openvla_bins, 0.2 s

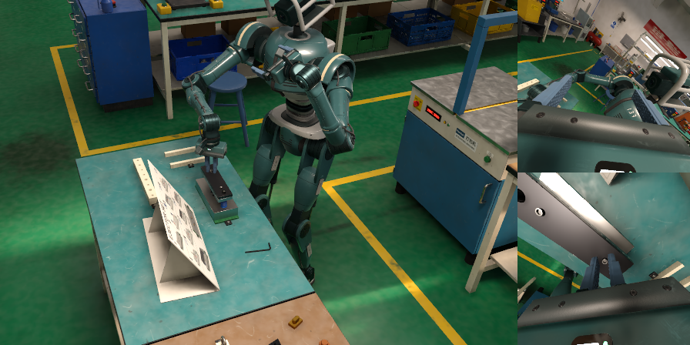R -183 -13 2129, -3 81 58, -97 -16 17, 17. L 32 -374 1811, -57 -41 71, 74 -64 22, 110. Base. Camera 1367, 4 -81 -59

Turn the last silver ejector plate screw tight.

128 128 128 131 60 79 40 128 128 128 128 128 128 255 128 128 128
